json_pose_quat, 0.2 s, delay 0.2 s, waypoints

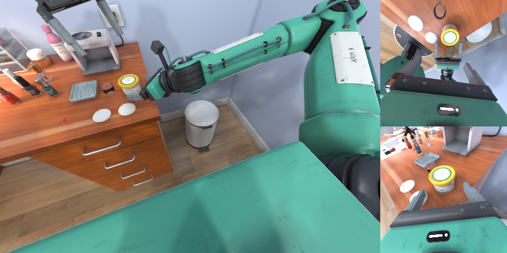R 540 7 784, 60 68 -43, 75 -66 0, 99. L 560 61 935, -27 -28 -92, 64 -76 4, 110. Camera 122 -25 1088, 54 -20 -82, -35 -94 0
{"right": {"position": [0.540, 0.007, 0.784], "rotation": [0.221, -0.770, -0.348, -0.486], "gripper": 0.099}, "left": {"position": [0.560, 0.061, 0.935], "rotation": [0.088, 0.922, 0.331, -0.178], "gripper": 0.110}}

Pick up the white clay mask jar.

{"right": {"position": [0.570, 0.038, 0.768], "rotation": [0.221, -0.770, -0.348, -0.487], "gripper": 0.091}, "left": {"rotation": [0.088, 0.922, 0.332, -0.178]}}
